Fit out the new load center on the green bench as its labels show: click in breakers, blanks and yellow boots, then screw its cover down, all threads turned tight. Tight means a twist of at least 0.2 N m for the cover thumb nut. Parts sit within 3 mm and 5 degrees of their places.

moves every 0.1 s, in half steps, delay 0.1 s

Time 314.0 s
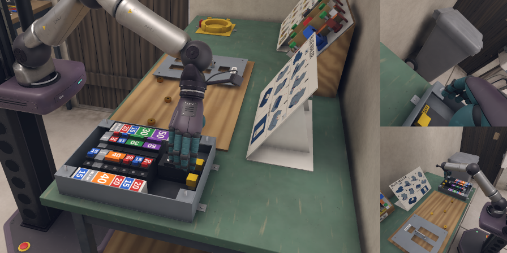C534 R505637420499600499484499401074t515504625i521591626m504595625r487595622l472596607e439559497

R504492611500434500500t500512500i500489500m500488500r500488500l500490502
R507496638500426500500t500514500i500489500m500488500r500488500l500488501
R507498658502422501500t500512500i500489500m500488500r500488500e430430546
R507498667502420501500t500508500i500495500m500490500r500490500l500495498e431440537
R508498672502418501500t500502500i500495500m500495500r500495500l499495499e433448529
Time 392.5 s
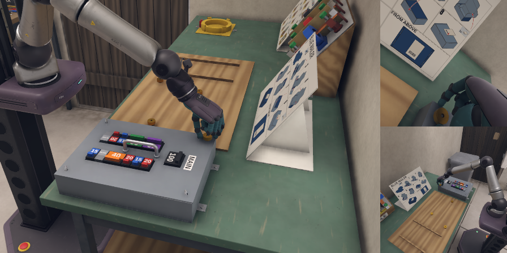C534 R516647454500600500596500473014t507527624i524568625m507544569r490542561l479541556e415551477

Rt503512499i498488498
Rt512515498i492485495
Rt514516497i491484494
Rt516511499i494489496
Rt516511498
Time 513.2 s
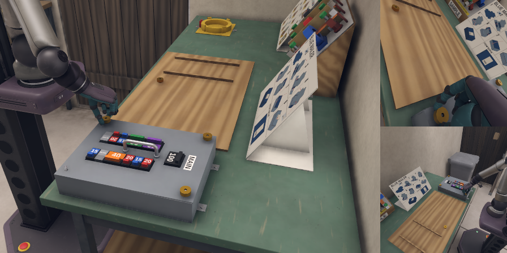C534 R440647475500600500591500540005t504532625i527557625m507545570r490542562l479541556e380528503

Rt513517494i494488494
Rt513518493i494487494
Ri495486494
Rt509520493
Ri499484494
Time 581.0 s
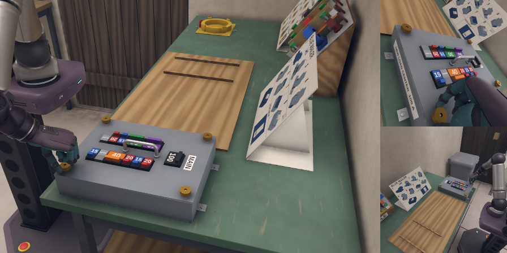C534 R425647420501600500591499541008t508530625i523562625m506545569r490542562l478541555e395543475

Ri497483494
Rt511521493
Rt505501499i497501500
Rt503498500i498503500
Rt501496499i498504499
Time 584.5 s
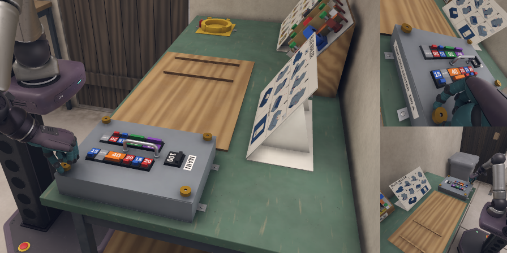C534 R425647420501600500591499541003t504534624i528559625m506545569r490542562l478541555e394543475

Rt514514496
Rt514516494i494486493
Ri494485493
Rt513518493
Ri496483494
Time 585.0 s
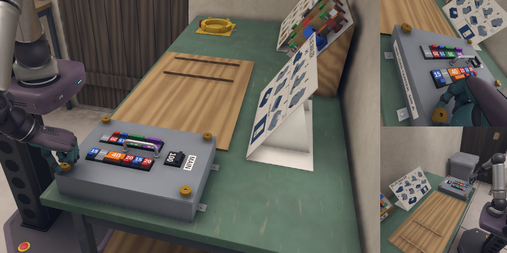C534 R425647420501600500591499541009t511530624i521563625m506545569r490542562l478541555e395543475

Rt510520493
Rt504500499i497501500
Rt502497499i499504500
Rt501496500i500505500
Rt497497500i503503500
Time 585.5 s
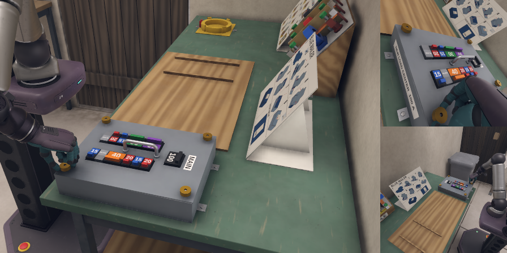C534 R425647420501600500591499541013t518527624i515566625m506545569r490542562l478541555e395543475

Rt489500500i509500500
Rt484504500i514496500
Rt485507500i513493500
Rt494509500i506492499
Rt504513499i497488497
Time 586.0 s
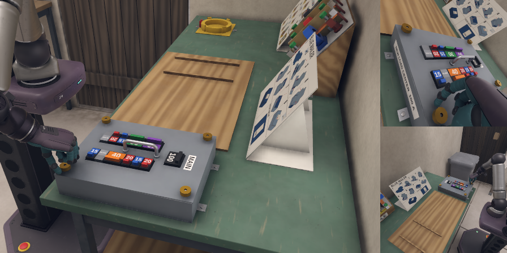C534 R425647420501600500591499541009t501530624i530563625m506545569r490542562l478541555e394543475

Rt512517497i492484495
Rt516512498
hold
Ri494487495
Rt514513496i493487494
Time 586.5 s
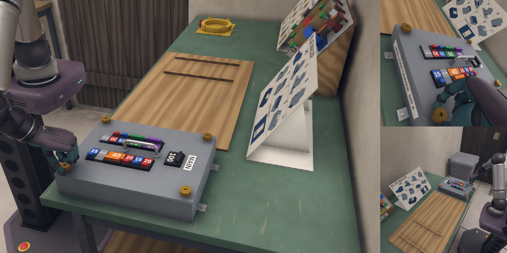C534 R425647420501600500591499541003t505534625i528559625m506545569r490542562l478541555e394543475

Rt514515495i492486494
Rt514516494
Rt514518493i495484493
Ri497483494
Rt511520493
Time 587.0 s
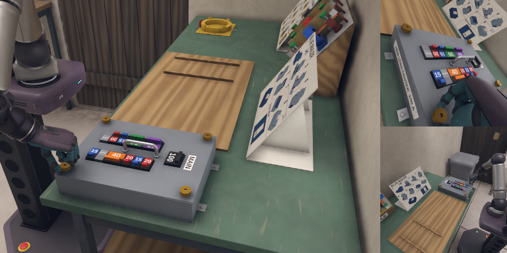C534 R425647420501600500591499541010t512529624i519563625m506545569r490542562l478541555e395543475

Rt505501499i497501500
Rt503499500i498503500
Rt502497499i498505499
Rt499497499i500503499
Rt493499500i507502500
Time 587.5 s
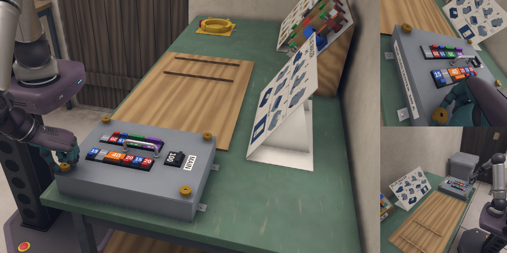C534 R425647420501600500591499541014t517527624i515567625m506545569r490542562l478541555e394543475

Rt486502500i512498500
Rt485507500i515494500
Rt490508500i509492500
Rt500511500i501489499
Rt509515498i493485496
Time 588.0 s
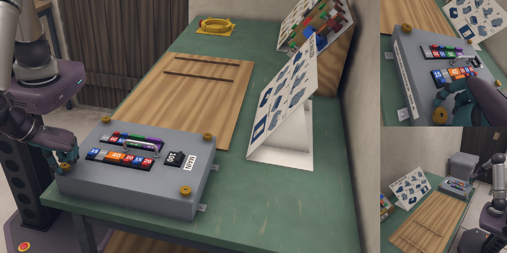C534 R425647420501600500591499541006t501532624i531562625m506545569r490542562l478541555e394543475

Rt513517497i491483494
Rt515512498i493487495
hold
Rt515513496
Rt515514495i494486494
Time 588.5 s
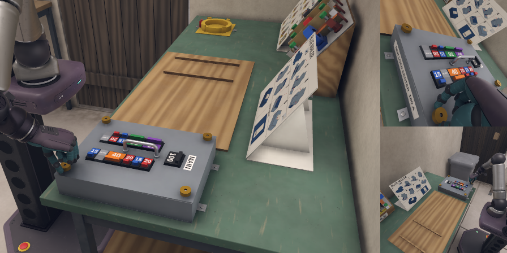C534 R425647420501600500591499541004t504533625i527560625m506545569r490542562l478541555e394543475

Rt515516494i493486493
Rt515517494i493485493
hold
Rt512520493i498482494
hold
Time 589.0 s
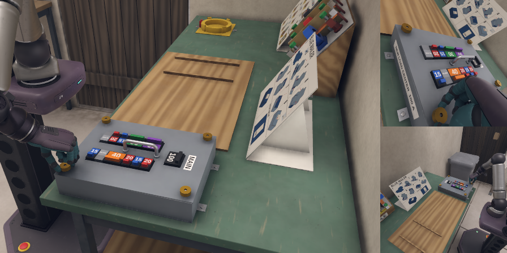C534 R425647420501600500591499541010t513529625i518564625m506545569r490542562l478541555e395543475

Rt504500499i497501500
Rt502497499i497504499
Rt500496499i498504499
Rt495498500i504503500
Rt489501500i511500500
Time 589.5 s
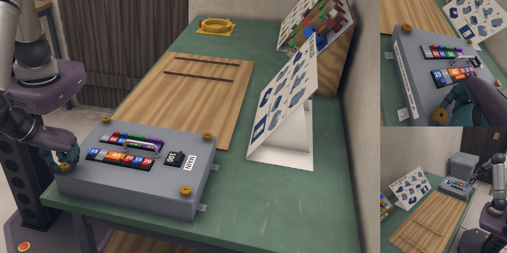C534 R425647420501600500591499541016t517526624i515568625m506545569r490542562l478541555e394543475

Rt485505500i515495500
Rt487507500i513493500
Rt496510500i504491499
Rt506514499i495487497
Rt512517497i491483494
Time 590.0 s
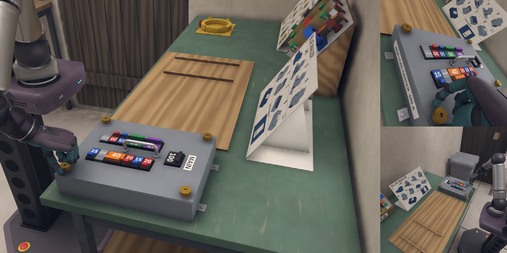C534 R425647420501600500591499541004t501533624i531560625m506545569r490542562l478541555e394543475

Rt515512498i493486496
Ri494487496
Rt515512497i494487495
Rt515514496i493486494
Rt515515495i493486493
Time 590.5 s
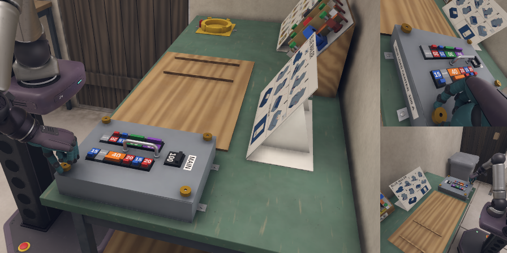C534 R425647420501600500591499541005t505533625i527560626m506545569r490542562l478541555e394543475

Rt515517494i493485493
Rt514518493i494484493
hold
Rt511521493
Rt504501499i497501500
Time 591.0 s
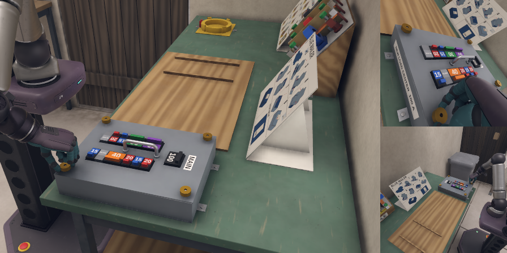C534 R425647420501600500591499541011t514529625i517564625m506545569r490542562l478541555e395543475

Rt503498499i498504500
Rt502497499i498505500
Rt498498500i501503500
Rt491499500i508501500
Rt485503500i513496500
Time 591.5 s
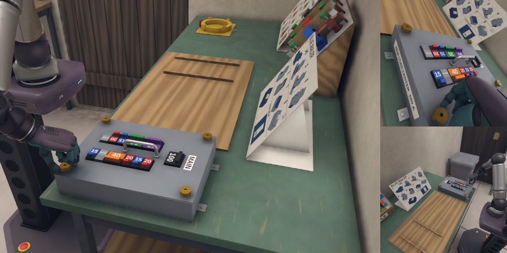C534 R425647420501600500591499541016t516526624i516569625m506545569r490542562l478541555e394543475

Rt485507500i514493500
Rt492509500i508492499
Rt502512499i499489498
Rt511516497i493484495
Rt513517496i492483494
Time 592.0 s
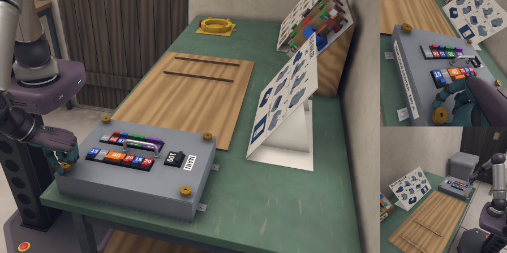C534 R425647420501600500591499541003t502534624i530559625m506545569r490542562l478541555e394543475

Rt515512498i493487495
hold
Rt515512497i492487494
Rt515514496
Rt515516494i493485493
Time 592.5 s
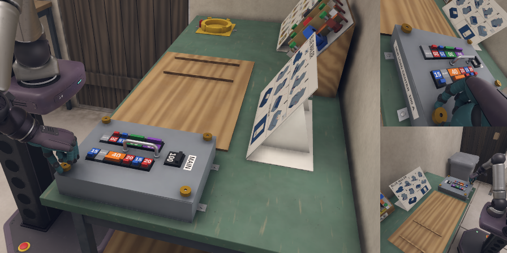C534 R425647420501600500591499541006t505532625i525561625m506545569r490542562l478541555e395543475

Rt514518493
Rt513519493
Rt511521493i498482494
Ri500482494
Rt504500499i498502500
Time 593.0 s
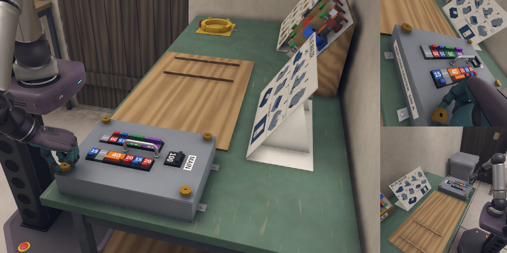C534 R425647420501600500591499541011t515529625i516564625m506545569r490542562l478541555e395543475

Rt503497499i500504500
Rt501497499
Rt495499500i505502500
Rt487502500i511499500
Rt484506500i515495500
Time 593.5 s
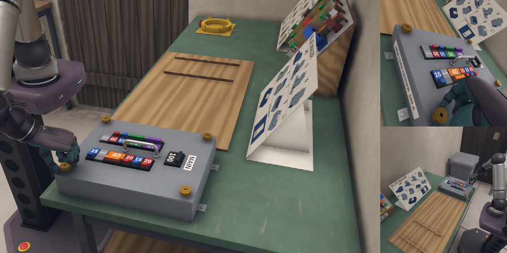C534 R425647420501600500591499541016t514526624i518568625m506545569r490542562l478541555e394543475

Rt488508500i511493500
Rt498510500i503490499
Rt508514498i494485496
Rt513517497i491483494
Rt515512498i492487495
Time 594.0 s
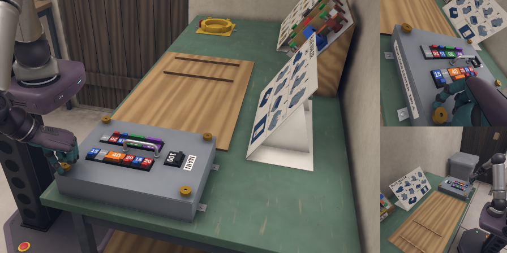C534 R425647420501600500591499541003t502534624i529559625m506545569r490542562l478541555e394543475

Rt515512498
Rt515513496
Rt514515495i494486493
Rt514517494i494485493
Rt513518494i494484493
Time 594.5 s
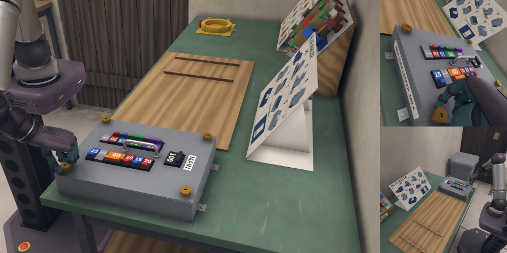C534 R425647420501600500591499541008t508530625i524562625m506545569r490542562l478541555e394543475

Rt512520493
Ri497482494
hold
Rt502500499i498501500
Rt500497499i499504500
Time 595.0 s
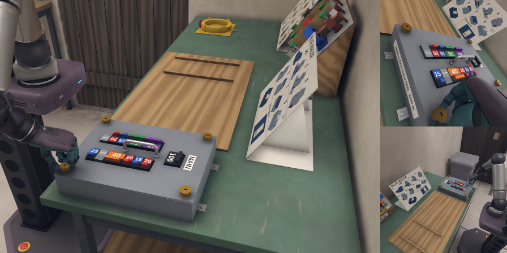C534 R425647420501600500591499541010t518529625i515564625m506545569r490542562l478541555e395543475

Rt500496499i500505499
Rt496498500i503503500
Rt489500500i509500500
Rt484504500i514496500
Rt485507500i513493500
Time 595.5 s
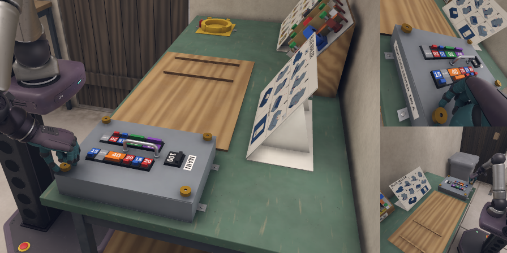C534 R425647420501600500591499541016t511526624i521568625m506545569r490542562l478541555e394543475

Rt494509500i506492499
Rt504513499i497487498
Rt512517497i492483495
R499500502t516512498
hold
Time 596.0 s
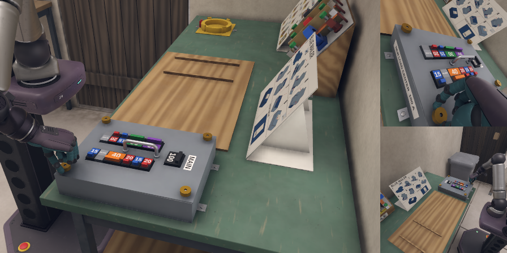C534 R425647420501600500591499541001t502535624i529558625m506545569r490542562l478541555e394543475

Rt515512497i493488494
Rt514513496i492487494
Rt514514495
Rt514516494i494485494
Rt513518493
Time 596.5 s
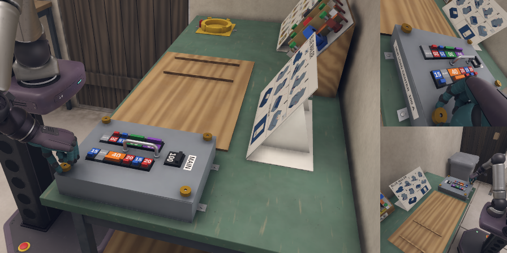C534 R425647420501600500591499541007t508531625i523561625m506545569r490542562l478541555e395543475

Rt512519493i496484493
Rt511520493i498483494
Rt505501500i496501500
Rt503499499i498503500
Rt502496500i499505500
